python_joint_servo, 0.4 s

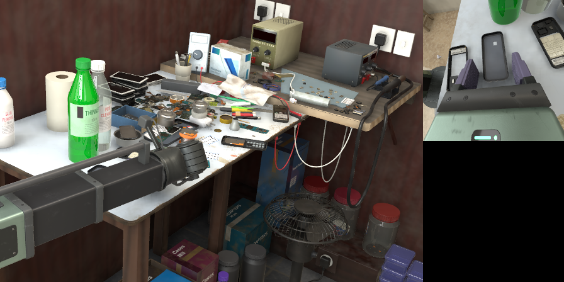R joints 10 127 135 61 -106 81, 678 43 24, -13 87 -47, 99 15 0, 65. Torso joints 389. Base. Camera -282 -785 709, 77 48 -42, 56 -82 9
arm.servo_j([0.178, 0.127, 0.135, 1.062, -1.856, 1.416])
arm.gripper.move(0.065)
torso.move(0.389)
base.move(0.000, 0.000, 0.000)

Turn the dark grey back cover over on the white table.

arm.servo_j([0.178, 0.126, 0.135, 1.060, -1.852, 1.409])
arm.gripper.move(0.025)
